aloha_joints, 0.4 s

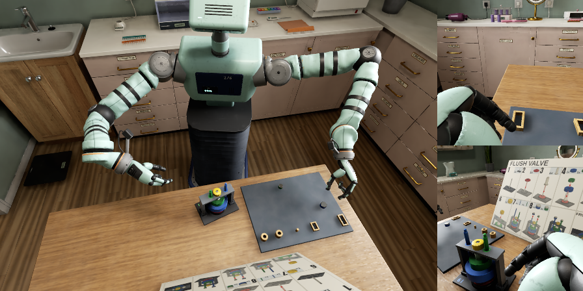R joints 64 56 -25 88 136 -85 39, 557 -140 161, -45 59 -67, 80 60 -1, 21, tips 13 16 105, 13 63 105, 5 36 62. L joints 49 111 -62 121 26 -28 158, 528 424 66, 48 -48 -73, -70 -71 1, 20, tips 12 -17 104, 12 -62 106, 6 -36 62. Torso joints 149. Base. Camera 939 42 772, -64 -3 -77, -6 100 1
[0.851, 1.942, -1.084, 2.103, 0.445, -0.483, 2.755, 0.24, 0.012, -0.017, 0.104, 0.012, -0.062, 0.106, 0.006, -0.036, 0.062, 1.117, 0.980, -0.444, 1.545, 2.375, -1.487, 0.681, 0.26, 0.013, 0.016, 0.105, 0.013, 0.063, 0.105, 0.005, 0.036, 0.062, 0.149, 0.000, 0.000, 0.000]

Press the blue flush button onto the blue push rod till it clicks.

[0.848, 1.916, -1.081, 2.098, 0.440, -0.508, 2.762, 0.25, 0.012, -0.017, 0.104, 0.012, -0.062, 0.106, 0.006, -0.036, 0.062, 1.116, 0.981, -0.444, 1.548, 2.375, -1.486, 0.683, 0.26, 0.013, 0.016, 0.105, 0.013, 0.063, 0.105, 0.005, 0.037, 0.062, 0.149, 0.000, 0.000, 0.000]
